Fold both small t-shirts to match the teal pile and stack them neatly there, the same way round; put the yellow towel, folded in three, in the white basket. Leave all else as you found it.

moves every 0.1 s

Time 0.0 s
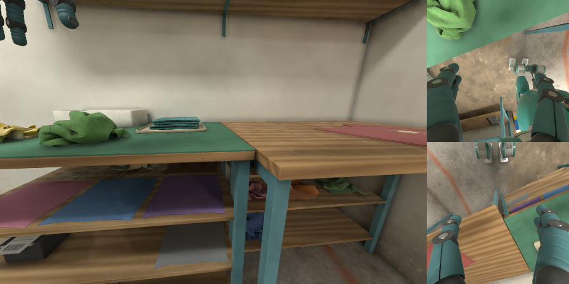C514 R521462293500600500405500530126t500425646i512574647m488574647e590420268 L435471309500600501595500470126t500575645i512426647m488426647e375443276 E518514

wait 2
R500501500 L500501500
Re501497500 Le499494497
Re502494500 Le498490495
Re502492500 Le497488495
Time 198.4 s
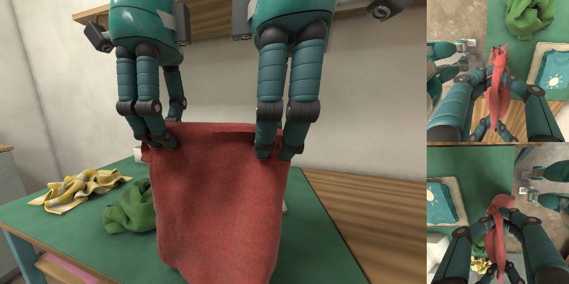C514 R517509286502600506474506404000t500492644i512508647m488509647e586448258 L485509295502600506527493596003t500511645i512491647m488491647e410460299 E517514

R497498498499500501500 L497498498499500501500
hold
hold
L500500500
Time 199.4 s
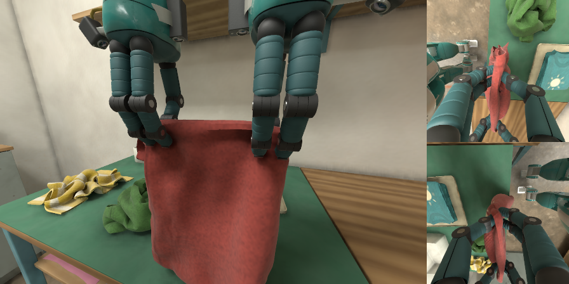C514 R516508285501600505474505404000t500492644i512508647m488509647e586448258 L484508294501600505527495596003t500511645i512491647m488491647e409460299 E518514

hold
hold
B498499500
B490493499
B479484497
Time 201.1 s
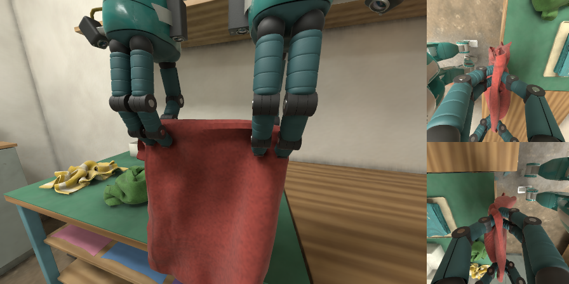C514 R516508286501600505474505404000t500492644i512508647m488509647e584448259 L484508294501600505527495596003t500511645i512491647m488491647e408460299 E518514

B500474500
B500471500
B500469500
B500467500
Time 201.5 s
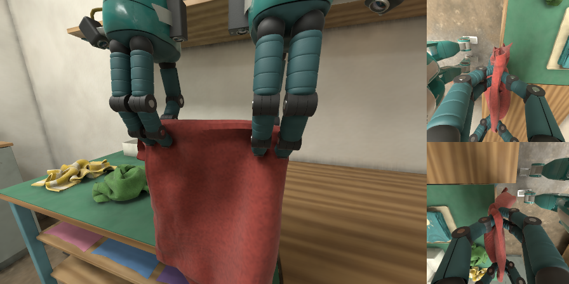C514 R516508286501600505474505404000t500492644i512508647m488509647e584448259 L484508294501600505527495596003t500511645i512491647m488491647e408460299 E518514

B500465500
B500463500
B500461500
B500461500
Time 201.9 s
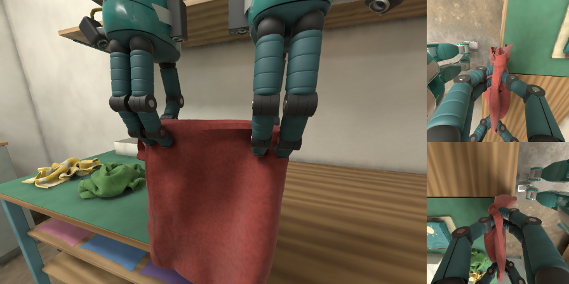C514 R516508286501600505474505404000t500492644i512508647m488509647e583448259 L484508294501600505527495596003t500511645i512491647m488491647e407460299 E518514

B500461500
B500461500
B500461500
B500463500
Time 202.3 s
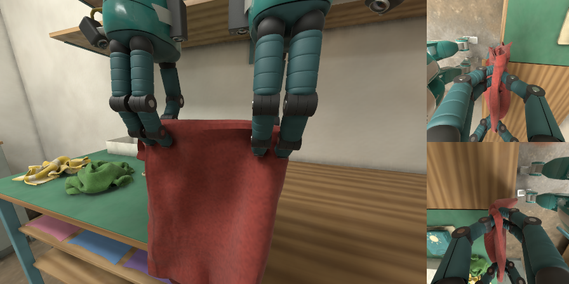C514 R516508286501600505474505404000t500492644i512508647m488509647e583448259 L484508294501600505527495596003t500511645i512491647m488491647e407460299 E518514

B500464500
B500465500
B500468500
B500470500
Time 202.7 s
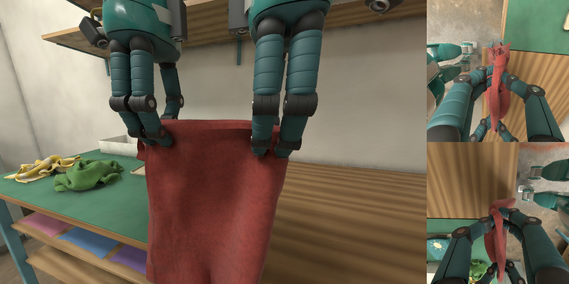C514 R516508286501600505474505404000t500492644i512508647m488509647e584448259 L484508294501600505527495596003t500511645i512491647m488491647e408460299 E517514

B500473500
B500475500
B500479500
B500482500
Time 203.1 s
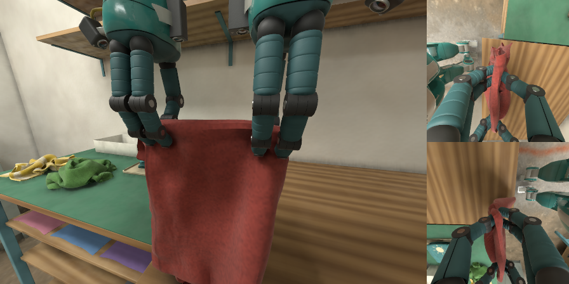C514 R516508286501600505474505404000t500492644i512508647m488509647e584448259 L484508294501600505527495596003t500511645i512491647m488491647e408460299 E517514

B500486500
B500490500
B500494500
B501497500
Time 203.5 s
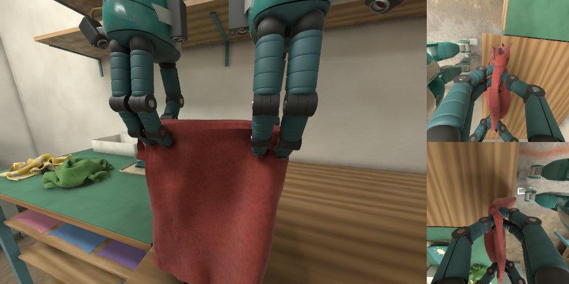C514 R516508286501600505474505404000t500492644i512508647m488509647e585448258 L484508294501600505527495596003t500511645i512491647m488491647e409460299 E517514

B505495500
B513488500
B522480500
B529473500
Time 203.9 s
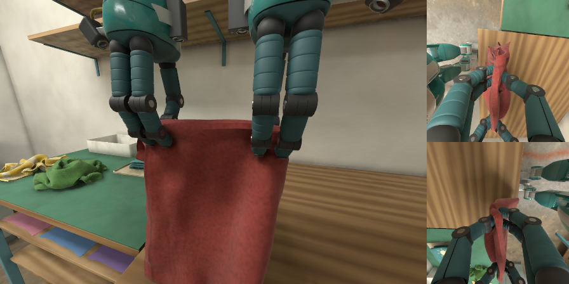C514 R516508286502600505474506404000t500492644i512508647m488509647e584448257 L484508294502600505527494596003t500511645i512491647m488491647e408460298 E518514

B533469500
B533469500
B530472500
B525477500
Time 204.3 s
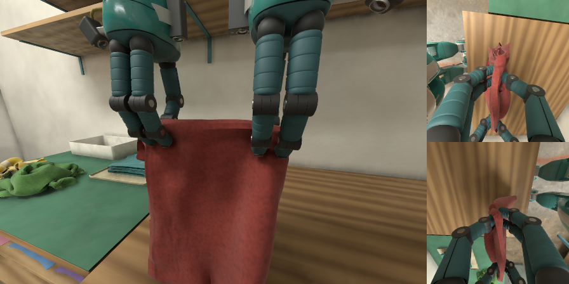C514 R516508286501600505474505404000t500492644i512508647m488509647e584448257 L484508294501600505527495596003t500511645i512491647m488491647e407460298 E517514

B517485500
hold
hold
hold
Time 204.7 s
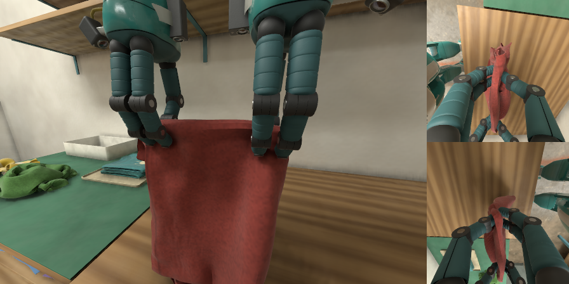C514 R516508286501600505474505404000t500492644i512508647m488509647e586448258 L484508294501600505527495596003t500511645i512491647m488491647e410460299 E517514

hold
hold
hold
hold
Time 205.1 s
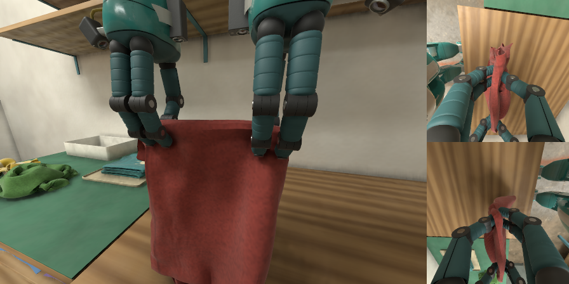C514 R516508286501600505474505404000t500492644i512508647m488509647e585448258 L484508294501600505527495596003t500511645i512491647m488491647e409460299 E517514

hold
hold
hold
hold
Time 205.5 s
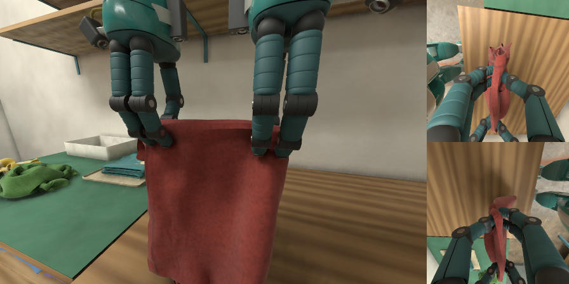C514 R516508286501600505474505404000t500492644i512508647m488509647e585448258 L484508294501600505527495596003t500511645i512491647m488491647e409460299 E518514

hold
hold
hold
hold
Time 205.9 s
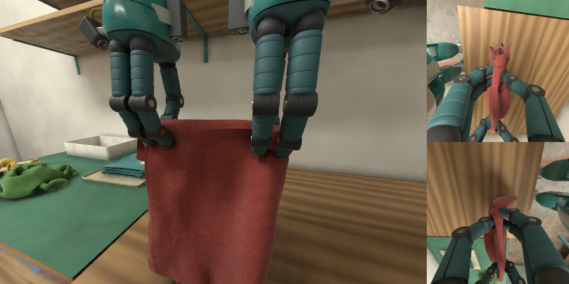C514 R516508286501600505474505404000t500492644i512508647m488509647e585448258 L484508294501600505527495596003t500511645i512491647m488491647e409460299 E518514

hold
hold
hold
hold
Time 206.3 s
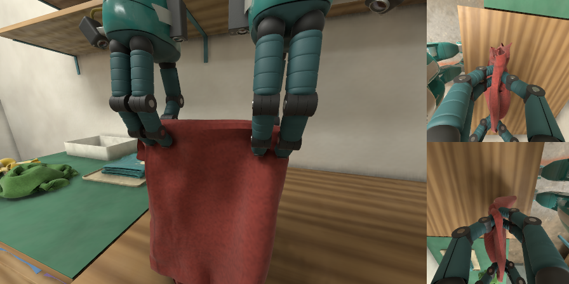C514 R516508286501600505474505404000t500492644i512508647m488509647e585448258 L484508294501600505527495596003t500511645i512491647m488491647e409460299 E518514

hold
hold
R500496502 L500496502
R501492503501500500500 L501492504501500500500
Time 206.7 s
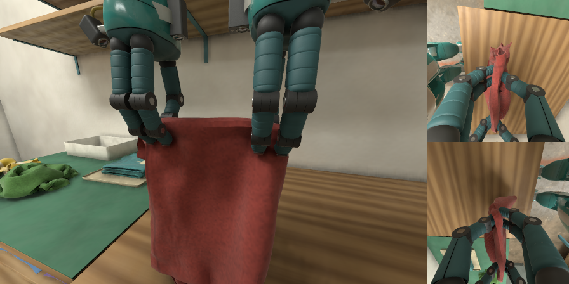C514 R516507286501600505474505404000t500492644i512508647m488509647e585448258 L484507295501600505527494596003t500511645i512491647m488491647e409459299 E518514

R502487505502500499500 L502487506502500499500
R503484508503501499500 L503484508502501499500
R504481511503501499500 L503481511503501499500
R504479513503501499500 L504479513504500499500
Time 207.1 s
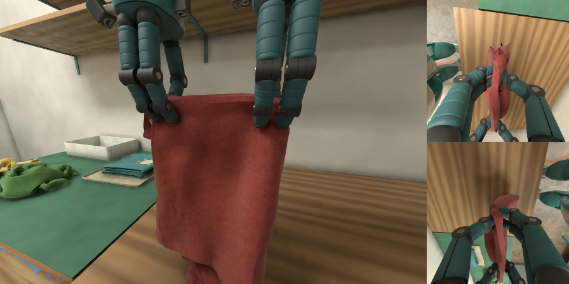C514 R517500290503600509473510404000t500492644i512508647m488509647e585444257 L485500299503600509527490596003t500511645i512491647m488491647e410456298 E518514

R505480514503501499500 L505479514504500499500
R505482515504500499500 L505481515504501499500
R505485516504500499500 L505485516504501499500
R505487517504501498500 L505487517504501499500
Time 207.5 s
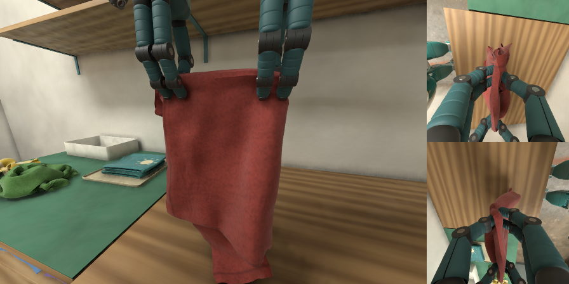C514 R519492297504599514472515405000t500492644i512508647m488509647e584441256 L488492306505599515528484595003t500511645i512491647m488491647e412453298 E518514

R505490517505501498500 L505491518504500499500
R505492518505500499500e498494498 L505493519505500498500
R506494519505500499500 L506495519506501498500
R506495520506501498500 L507495520506501498500
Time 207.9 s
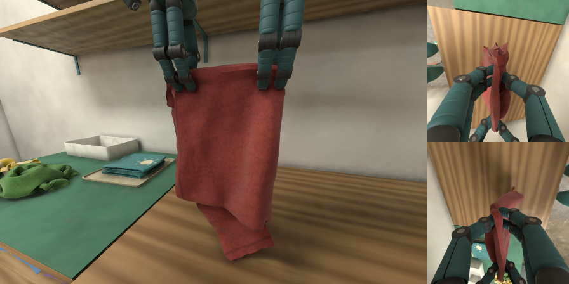C514 R522489305507597522472523407000t500492644i512508647m488509647e583439256 L490489314507597522528477593003t500511645i512491647m488491647e413453299 E518514

R507497520506501498500 L507496522506500499500
R507496522506500498500 L507495523506500499500
R507496523506500498500 L507496523506501498500
R507497523506501499500 L507497523506501498500
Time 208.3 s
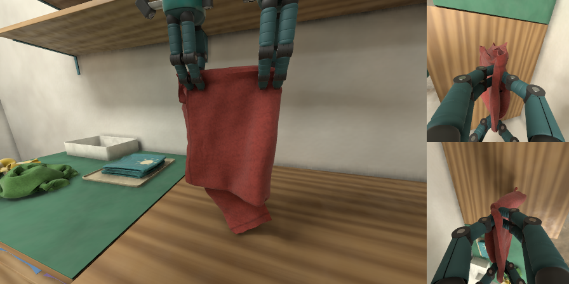C514 R525488314510595530472531409000t500492644i512508647m488509647e582440256 L493488324509595530528469591003t500511645i512491647m488491647e416453299 E517514

R506498521505501499500 L506499521505500498500
R506500518505500499500 L506499518505500498500
R505500514504500499500 L505500515
R504500510 L503500510503500500500
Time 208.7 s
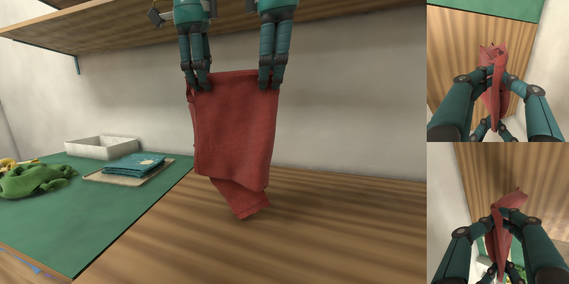C514 R527487322511593535472537411000t500492644i512508647m488509647e581441257 L496487332511593535527464589003t500511645i512492647m488491647e418453300 E518514

R501500505501500499500 L502500505
hold
R500499500
hold
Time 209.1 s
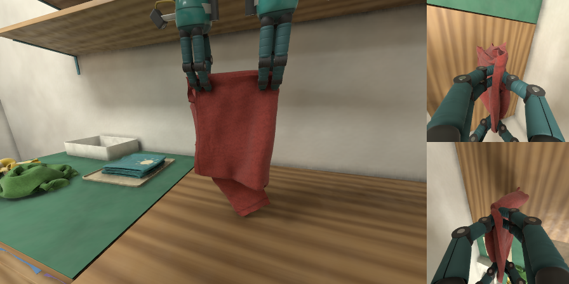C514 R528487323512593536472537411000t500492644i512508647m488509647e580441258 L496487332511593536527462589003t500511645i512492647m488491647e418453300 E518514

hold
hold
hold
hold
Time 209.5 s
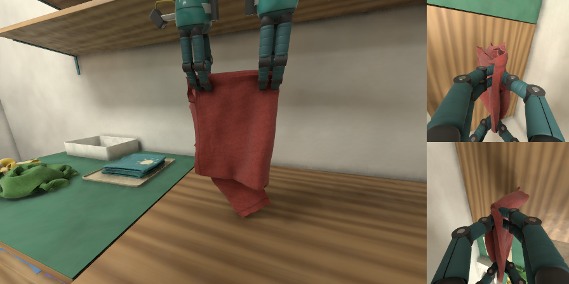C514 R528487323512593536472537411000t500492644i512508647m488509647e581441258 L496487332511593536527462589003t500511645i512492647m488491647e418453300 E518514

hold
hold
hold
hold
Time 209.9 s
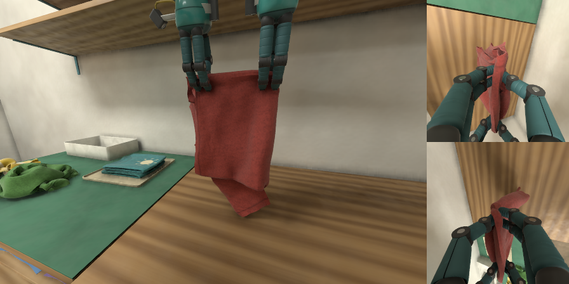C514 R528487323512593536472537411000t500492644i512508647m488509647e581441258 L496487332511593536527462589003t500511645i512492647m488491647e418453300 E518514

hold
hold
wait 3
R500499504501500500500 L500499504
R501499508 L501498509501501499500
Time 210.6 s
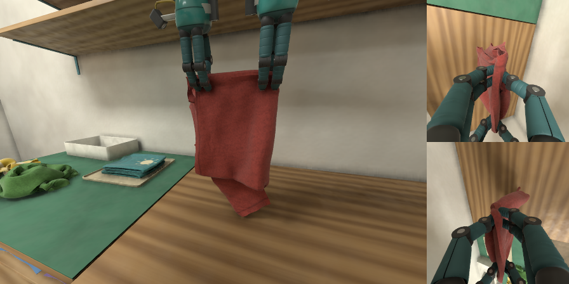C514 R528487323512593536472538412000t500492644i512508647m488509647e580441258 L496487333511593536527462589003t500511645i512492647m488491647e418454300 E518514

R502499513502500500500e496498501 L502498514502501499500
R503498518503500499500 L502498517503500499500
R503497522504500499500 L503498521504500499500
R504497525505500499500 L503497525505500498500
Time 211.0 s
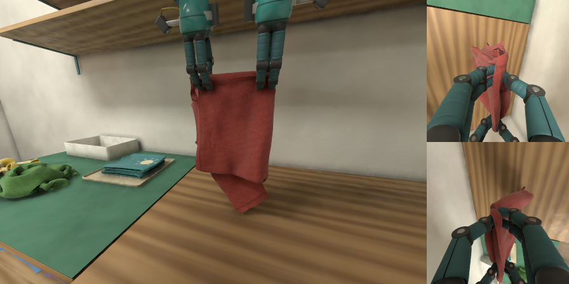C514 R529486330512591539473541413000t500492644i512508647m488509647e578441259 L497486340512591539527459587003t500511645i512492647m488491647e419454301 E518514

R504498526505500498500 L504498527505500498500
R503499526505500498500 L503499527505500499500
R503499527505500499500 L502500527505500499500
R503500528505500499500 L502500527505500498500
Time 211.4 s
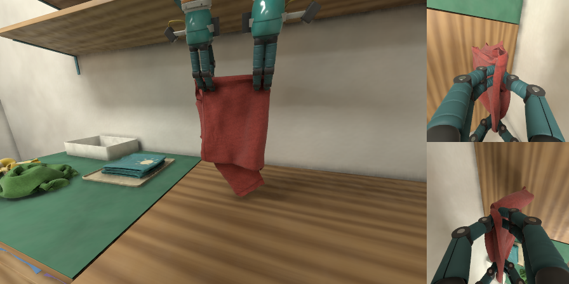C514 R530485342514588546474548416000t500492644i512508647m488509647e573443261 L498485352514588545526452584003t500511645i512492647m488491647e422455302 E518514

R503501530505500498500 L503501530505500498500
R503501532504500498500 L503501532504500499500
R503502533504500499500 L503502533504500499500
R502502532504500499500 L502502532504500499500
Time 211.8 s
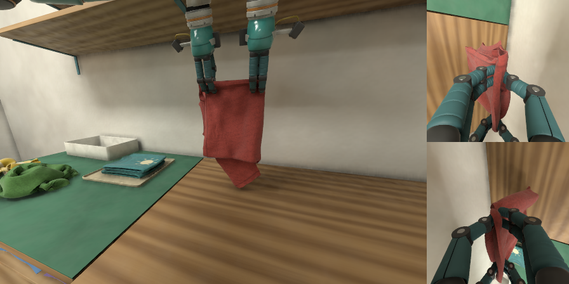C514 R532486356516585550475553419000t500492644i512508647m488508647e564447265 L500486365516585550526447581003t500511645i512492647m488491647e426457303 E518514

R501503526504500499500 L500503527504500499500
R498503519504500499500 L499504520504500499500
R497506510503500499500 L496507510503500499500
R495511502 L495511501
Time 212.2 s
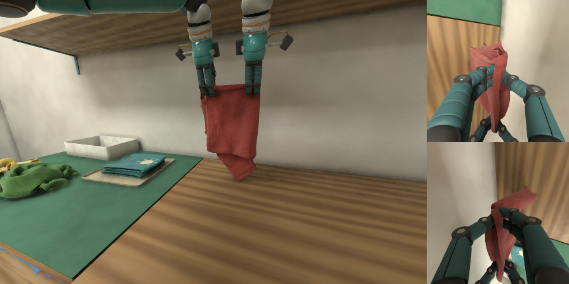C514 R531488364517582554475557421000t500492644i512508647m488508647e556450267 L499488374517582554525443579003t500511645i512492647m488492647e428459304 E518514

R494518496e506503500 L493517495
R493523492 L492523492
R492527490 L492528489
R492530488 L492530488e482510498
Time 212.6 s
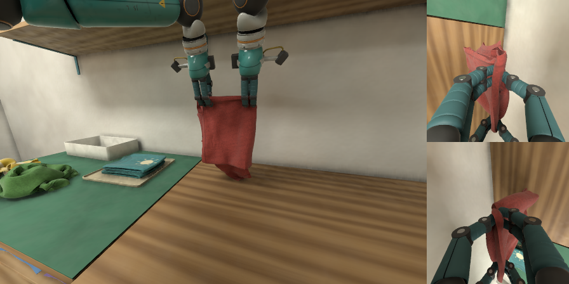C514 R528497361517582555476557422000t500492644i512508647m488508647e559453267 L496497371517582555525443578003t500511645i512492647m488492647e422463303 E518514

R491530486 L492530486
R492528484 L492528485
R492523484 L492523484
R493520483 L493519484
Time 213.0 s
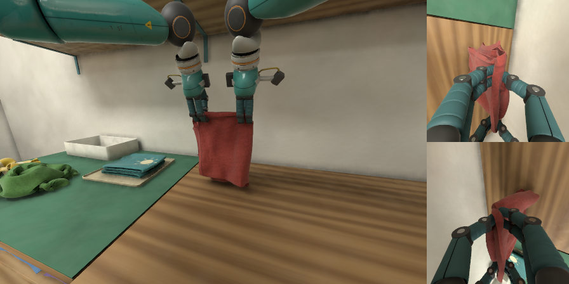C514 R525509355518582555476557422000t500492644i512508647m488508647e564456268 L493509365517582555525443578003t500511645i512492647m488492647e415467302 E518514

R492516481 L492516482
R492514479e507498498 L491514479
R491513477 L490512477
R491511476 L491512475
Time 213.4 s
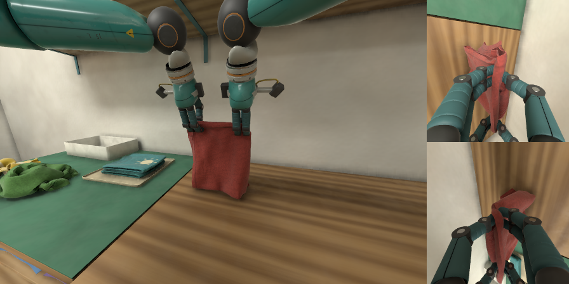C514 R521515347518582555476558422000t500492644i512508647m488508647e567456267 L489515356517582555525442578003t500511645i512492647m488492647e408469300 E518514

R491513475 L491513475
R492513476 L491513476
R492514477 L492513477
R493514478 L493515479
